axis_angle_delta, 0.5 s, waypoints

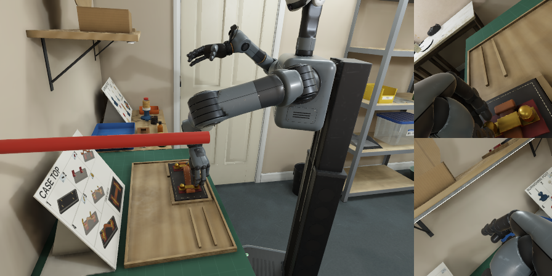R 461 -119 1330, 35 85 -40, 91 -40 -5, 96, tips 17 -13 122, 29 106 123, 6 107 125, -18 107 121. L 401 159 878, 0 1 -100, 61 -79 -1, 9, tips 17 -34 124, 25 -61 124, 6 -60 125, -13 -41 61. Base. Camera 218 1036 1440, 15 -91 -38, -98 -19 5

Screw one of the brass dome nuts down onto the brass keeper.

right position: 0.0 0.0 -0.1
left position: 0.0 0.2 -0.1; rotation: 0.00 -0.01 1.00 60.3; gripper: 1.4; thumb: 0.0 0.2 0.0; index: 0.0 -0.1 0.0; middle: 0.0 -0.3 0.0; ring: 0.0 0.1 0.4
base: 0.0 0.0 0.0
